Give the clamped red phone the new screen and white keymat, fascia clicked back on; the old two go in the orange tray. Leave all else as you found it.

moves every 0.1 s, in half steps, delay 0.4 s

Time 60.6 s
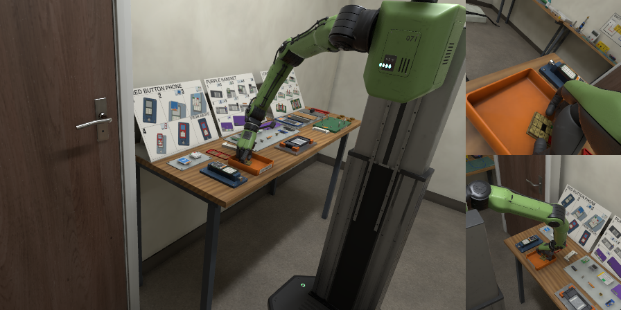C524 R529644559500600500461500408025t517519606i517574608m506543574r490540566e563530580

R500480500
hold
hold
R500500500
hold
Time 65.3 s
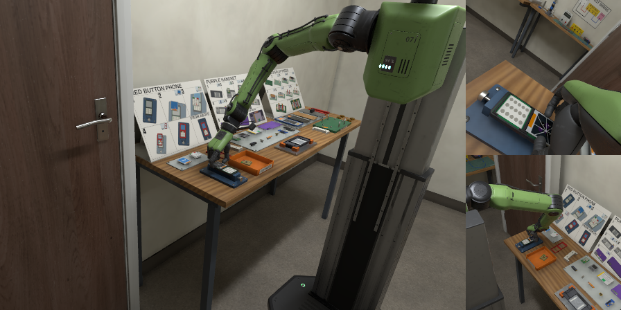C524 R501636530500600500438500421020t518521607i518570608m506544568r490540559e546527574

Rm500501498r500501499
hold
hold
R502496499e506498502
R502484499e506486502
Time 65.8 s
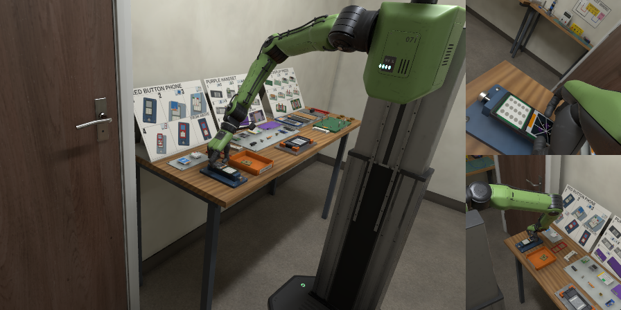C524 R501636530501600500438501421020t518521607i518570608m506544564r490542557e546527573

R502466499e502468501
R502452499e494452498
R500444500e490444497
R500446500e492446498
R502452501e500454500
R504464501e512468503
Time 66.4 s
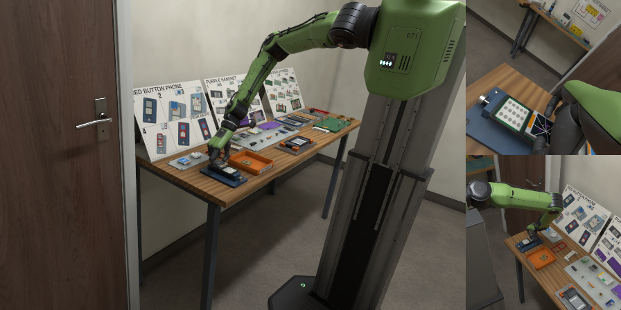C524 R501633530500600500438500421021t518521607i518570609m506545563r490542556e547524574

hold
hold
hold
R496500499
hold
